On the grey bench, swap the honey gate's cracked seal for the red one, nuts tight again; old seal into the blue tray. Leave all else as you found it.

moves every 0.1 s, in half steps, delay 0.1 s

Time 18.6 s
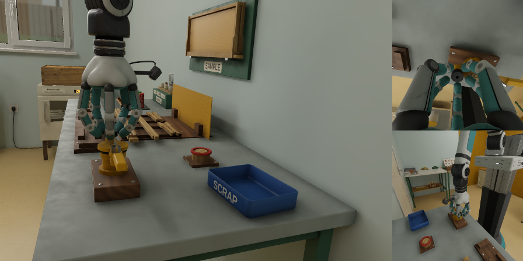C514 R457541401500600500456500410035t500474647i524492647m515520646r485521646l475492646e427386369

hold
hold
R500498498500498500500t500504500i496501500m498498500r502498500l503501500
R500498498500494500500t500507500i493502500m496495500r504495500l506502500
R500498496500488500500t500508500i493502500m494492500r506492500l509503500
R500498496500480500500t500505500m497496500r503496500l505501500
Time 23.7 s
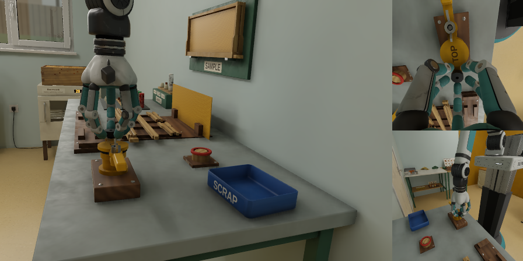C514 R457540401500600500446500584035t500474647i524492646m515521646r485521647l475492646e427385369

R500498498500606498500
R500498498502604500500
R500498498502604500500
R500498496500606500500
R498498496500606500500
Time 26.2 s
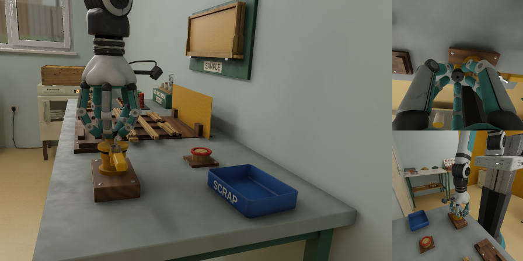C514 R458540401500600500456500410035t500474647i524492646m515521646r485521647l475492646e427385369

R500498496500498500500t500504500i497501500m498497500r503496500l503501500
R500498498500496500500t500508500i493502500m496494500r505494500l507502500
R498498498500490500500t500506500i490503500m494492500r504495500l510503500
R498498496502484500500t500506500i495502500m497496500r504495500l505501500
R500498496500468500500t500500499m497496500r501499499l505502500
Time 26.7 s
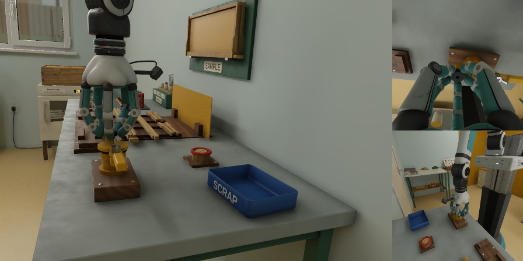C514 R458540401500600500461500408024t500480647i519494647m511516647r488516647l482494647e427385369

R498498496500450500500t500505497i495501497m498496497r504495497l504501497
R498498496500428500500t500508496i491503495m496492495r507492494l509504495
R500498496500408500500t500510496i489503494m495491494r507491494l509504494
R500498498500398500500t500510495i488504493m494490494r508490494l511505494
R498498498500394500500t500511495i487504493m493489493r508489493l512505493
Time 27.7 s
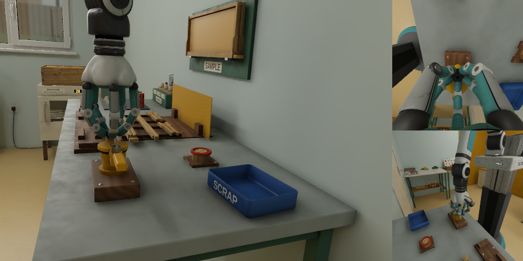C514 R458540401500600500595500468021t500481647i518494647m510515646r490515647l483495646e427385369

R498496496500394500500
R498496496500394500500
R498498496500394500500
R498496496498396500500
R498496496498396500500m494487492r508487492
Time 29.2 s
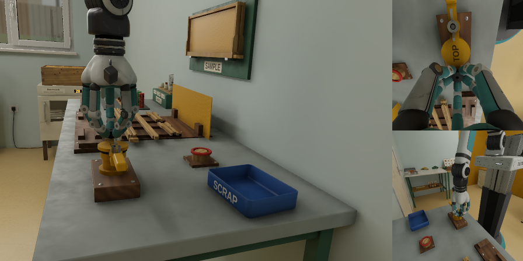C514 R458540401500600500406500534021t500481647i517494646m510515646r489515647l482494646e427385369

R498496496500394500500
R500496496500394500500
R500496496500408500500
R498496498500448500500
hold
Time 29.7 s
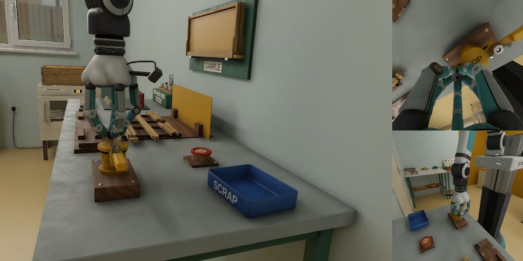C514 R458540401500600500411500453021t500481647i517494647m511514646r489515647l483495646e427385369

hold
R500496496500502500500t500510495i489504493m495490494r506489493l511504494
R500496496500506500500t500505498i495502498m498495498r503495498l505502498
R498496496500512500500t500499500i501500500m501500500r501500500l500499500
R498496496500522500500r500501500l499500500
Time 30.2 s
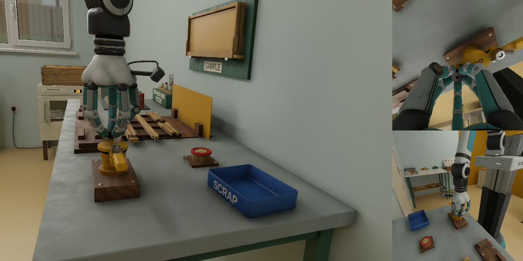C514 R458540401500600500410500456022t500481647i518493647m511515646r489515647l482495647e427385369

R500498496500540500500m500501500r499500500
R500498498500560500500t500500499i500501499m500501499r499501499l499500499
R500498498500580500500t500498499i502500499m501502499r498501499l499499499
R500498498500596500500t500494499i506499499m503505500r496505499l495497499
R500498498500604500500t500495500i506499500r496504500l495497500
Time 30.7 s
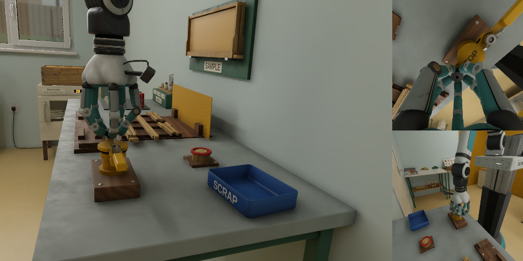C514 R458540401500600500400500509026t500478647i519492646m512516646r488517646l479494646e427385369

R500498498500606500500t500497500i504500500
R500498496500606500500
R500498496500606500500l500500501
R498498498500606500500l501500500
R498498498500606500500l501500500
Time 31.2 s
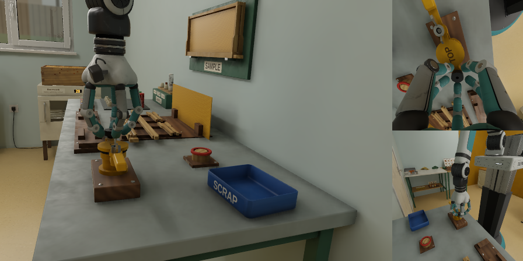C514 R458540401500600500463500593035t500474646i524492646m515520646r485521647l475492647e427385369

R500498498500606498500
R500498498500606498500
R500498498502604500500
R500498496502604500500
R500498496500606500500
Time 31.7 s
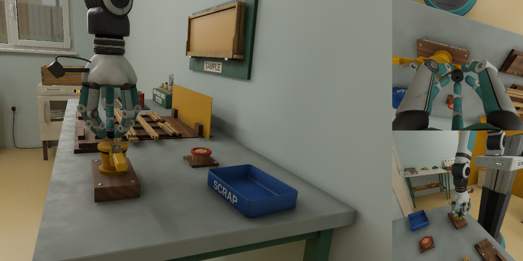C514 R458540401500600500559500581035t500474646i524492646m515520646r485521647l476492647e427385369

R498498498500606500500
R498498498500606500500
R500498496500606500500
R500498496502606500500
R500498498502604500500
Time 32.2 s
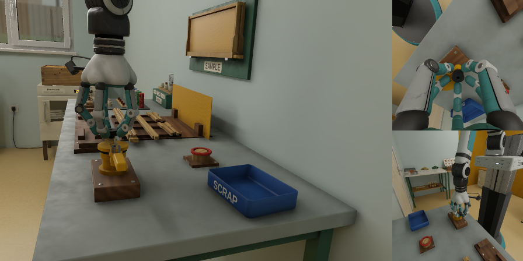C514 R457540401500600500600500493035t500474646i524492646m515520646r485521647l476492647e427385369

R500498498500604500500
R500498498500606500500
R500498498500606500500
R500498496500606500500
R498498496500606500500
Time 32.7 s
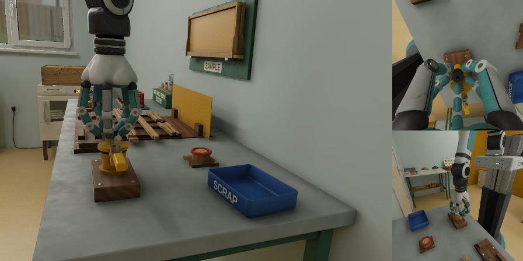C514 R458540401500600500548500412035t500474646i524492646m515520646r485521647l476492647e427385369

R498498496500606498500
R500498498500604498500
R500498498502604500500
R500498498502578500500
R500498496500536500500
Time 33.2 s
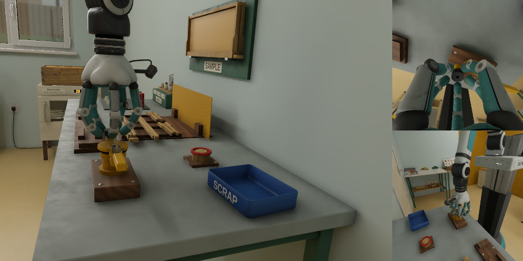C514 R458540401500600500459500409035t500474646i524492646m515520646r485521647l476492647e427385369

hold
R498498498
Ri501500500
R500498498500498500500t500504500i497501500m498497500r502497500l504501500
R500498496500496500500t500507500i494502500m496495500r504494500l507502500
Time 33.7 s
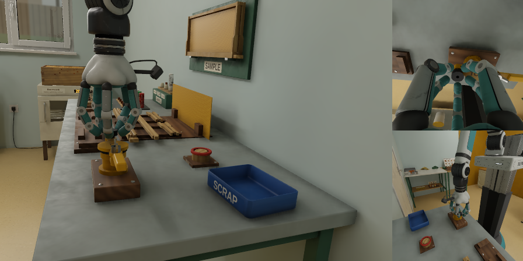C514 R458540401500600500456500410034t500475646i524492646m514520646r485521647l476492647e427385369

R500498496500490500500t500510500i491503500m494492500r506492500l510503500
R500498498500484500500t500505500i496501500m497496500r503496500l505502500
R498498498500468500500t500499500i496501500m497496500r503495500l505502500
R498500496500448500500t500504497i497501498m498496497r503496497l505502497
R498500496500428500500t500508496i491502496m495492495r506492495l509503495
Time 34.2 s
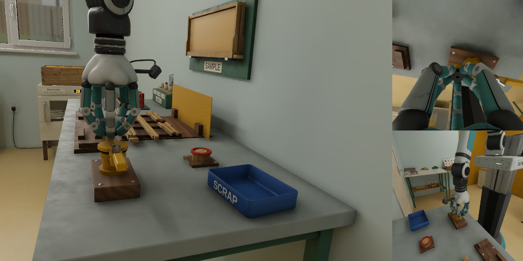C514 R458540401500600500480500402023t500479647i519494647m511515647r489515648l482493648e427385369

R500498498500408500500t500513494i486504492m492488492r509489492l513506491
R500498498500398500500m492488492l513506492
R500498496502394500500
R500496496500394500500t500510495m493487492
R500498498500394500500i487502493
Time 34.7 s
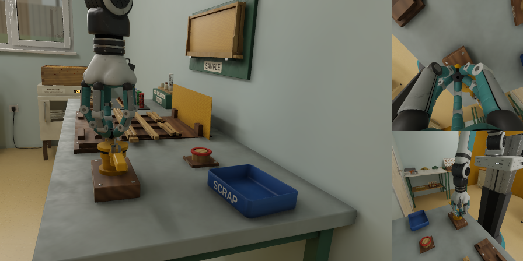C514 R458540401501600500568499427021t500481647i518495646m510515646r490515647l484494646e427385369

R498498498500394502500
R498496496500394500500
R498498498500394500500
R498498498500394500500
R498496496500396500500
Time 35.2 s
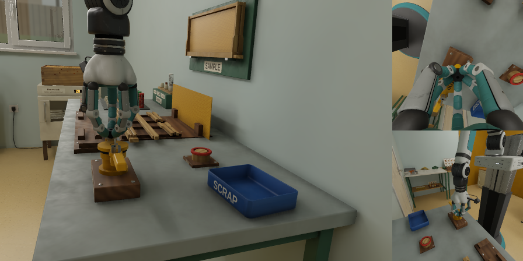C514 R458540401500600500600500508021t500481647i518495646m510515646r490515647l483494646e427385369

R498496496500396500500
R498498496500394500500
R498496496500394500500
R498496496498394500500
R498498496498394500500m494486492r507488492
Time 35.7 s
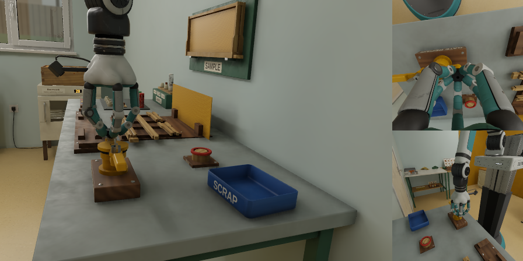C514 R458540401501600500547499588021t500481647i518495646m510515646r490515647l483494646e427385369

R498496496500394500500
R498496496500394500500
R498496496500394500500
R498496496498394500500
R498496496498396500500
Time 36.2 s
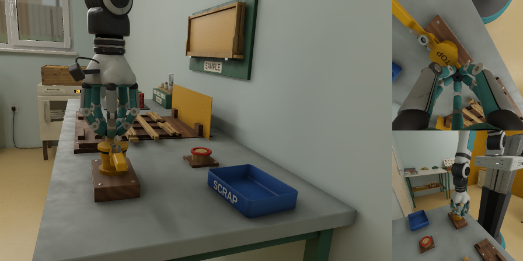C514 R458540401501600500450500587021t500481647i518495646m510515646r489515646l483494646e427385369

R498496496500394500500
R498496496500394500500
R498496496500394500500
R500496496500394502500
R500496496500394500500
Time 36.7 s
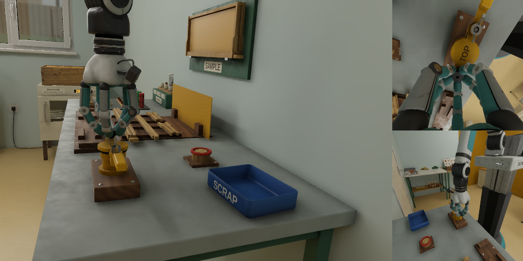C514 R458540401500600500400500504021t500481647i518494646m510515646r489514646l483494646e427385369

R500496496500408500500
R500496496500448500500
hold
hold
R500496496500502500500t500510495i488503494m495488493r507490494l511505494
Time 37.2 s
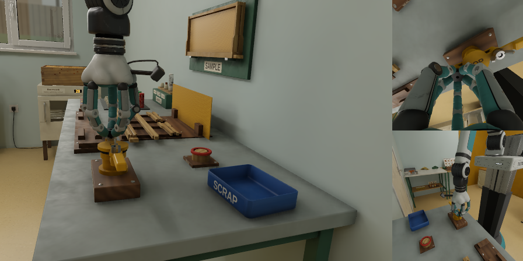C514 R458540401500600500412500453021t500481647i518494646m510515646r489515646l483494646e427385369

R500496496500506500500t500504498i495501497m498494497r503495497l505502497
R500496496500512500500t500499500i501500500m500501500r499500500l501500500
R500496496500522500500l499500500
R500498496500540500500i501500500m500501500r499500500
R500498498500560500500t500499500m501501500r500500499
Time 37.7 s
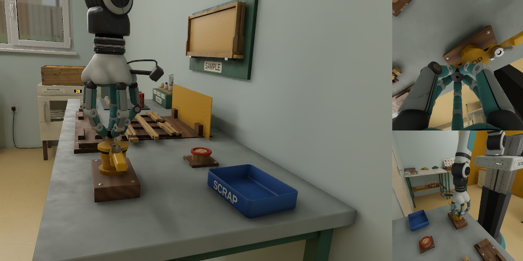C514 R458540401500600500406500465024t500479647i519493646m511516647r488516647l481494647e427385369

R500498498500580500500t500498500i502500500m501502500r499501499l499499499
R500498498500596500500t500495500i505499500m503504500r497504499l495497499
R498498496500604500500i505499500m503504500l494497499
R498498496500606500500m503503500
R500498498500606500500i502499500l498499500
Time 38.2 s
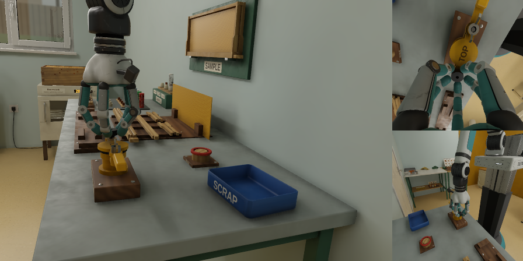C514 R457540401500600500417500556034t500474647i524492646m514520646r486520646l476492646e427385369

R500498498500606498500
R500498498500606498500
R498498498502606500500
R500498498502606500500l501501500
R500498496500606500500
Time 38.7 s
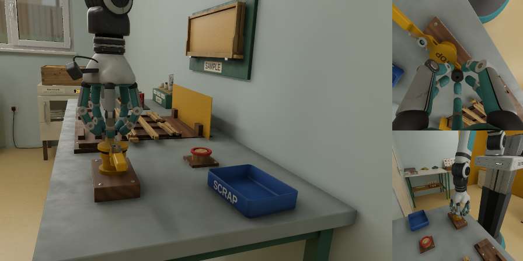C514 R458540401500600500503500600035t500474647i524492646m515520646r485521646l475492646e427385369

R500498496500606500500
R500500498500604500500
R500500498500604500500
R498498498502606500500
R498498496502606500500
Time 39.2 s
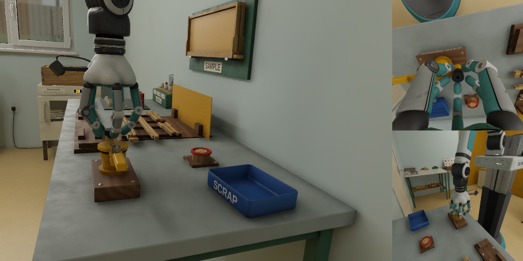C514 R458540401500600500586500551035t500474647i524492646m515520646r485521646l476492646e427385369

R500498496500606500500
R500498498500606500500
R500498498500606500500
R500498496500604500500
R500498496500604500500
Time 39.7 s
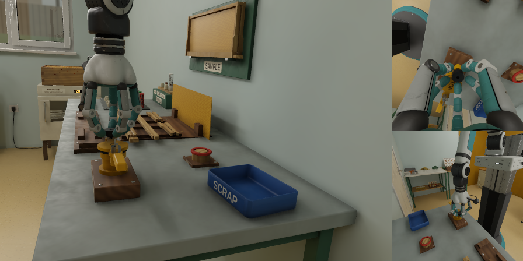C514 R458540401500600500593500464035t500474647i524492646m515520646r485521646l476492646e427385369

R498498498502606500500
R498498498502606500500
R500498498500606500500
R500498498500606500500
R500498496500604500500
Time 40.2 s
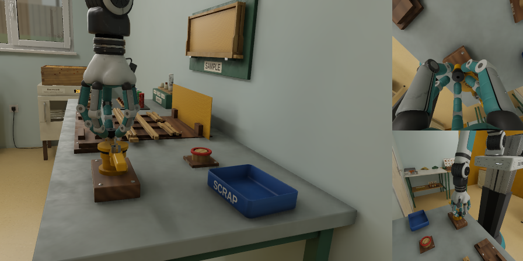C514 R458540401500600500519500402035t500474647i524492646m515520646r485521646l476492646e427385369

R498498496500604500500
R498498498500578498500
R500498498500534498500
R500498498500508500500
hold
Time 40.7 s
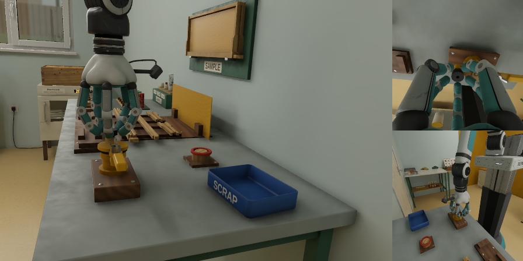C514 R458540401500600500456500410035t500474647i524492646m515520646r485521646l476492646e427385369

Rt500501499r499501500l499500500
R500498496500498500500t500505499i497501500m498497500r501498500l503501500
R500498496500496500500t500507499i494502500m496494500r503495500l506502500
R500498498500490500500t500510500i491503500m494492500r506492500l509503500
R498498498500484500500t500504500i496502500m497496500l504501500
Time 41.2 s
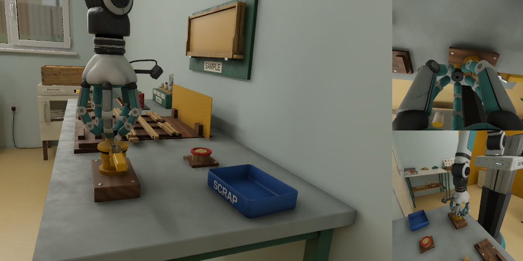C514 R458540401500600500459500409025t500480647i520493647m512516647r487517646l480494646e427385369

R498500496500468500500t500498500i495502500r503497500l504501500
R498500496500448500500t500503499i497501499m497496498r501498499l503501499
R498500496500428500500t500508497i492502496m494492495r504495496l507503496
R500500496500412500500t500512494i487503492m492488492r507491493l512505493
R500500496500402502500t500512494i486504492m492486491r508490493l513506492
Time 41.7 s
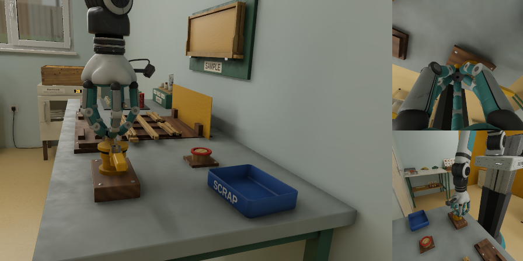C514 R458540401501600500513500401021t500481647i518495647m510516647r489515646l483494646e427385369

R498498496500398502500i486503492l512506493
R498498496500398500500m493486492
R498498496500400500500
R498498496500400500500
R500498496500398500500
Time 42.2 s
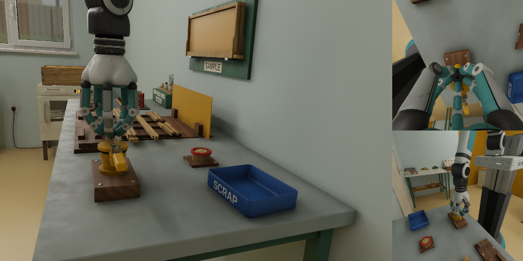C514 R458540401500600500589500454021t500482647i518495646m510516647r489515646l483494646e427385369

R498498498500398500500
R498498498500400500500
R498498496500400500500t500510495i486502493m494485492l511506494
R498498496500398502500
R498498496500398502500
